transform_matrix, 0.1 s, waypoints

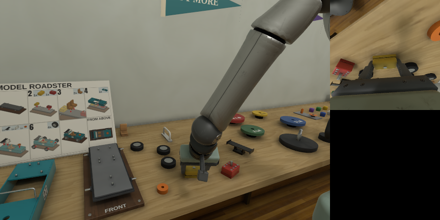R 316 -362 862, -19 -44 -88, 92 -39 0, 63. Base. Camera 638 93 1250, -39 -87 -31, -91 40 3
matrix: 0.342 0.920 -0.190 0.316 0.809 -0.391 -0.440 -0.362 -0.479 -0.003 -0.878 0.862; gripper: 0.063
base: 0.000 0.000 0.000

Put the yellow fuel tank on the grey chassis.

matrix: 0.347 0.919 -0.189 0.317 0.807 -0.395 -0.440 -0.363 -0.478 0.000 -0.878 0.873; gripper: 0.058
base: -0.001 0.000 0.000
